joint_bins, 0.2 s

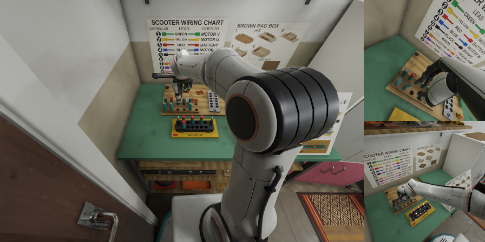R joints -15 9 104 -29 39 20, 660 137 113, -3 0 -100, 100 -5 -3, 28, tips 21 42 177, 33 91 178, 9 91 178, -14 57 94, -31 55 84. Torso joints 371. Base. Camera 20 153 635, 66 -4 -75, -5 -100 0

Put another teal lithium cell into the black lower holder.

130 144 112 130 128 125 53 128 128 128 128 128 128 128 128 128 128 128 128 128 128 128 128 128 128 128
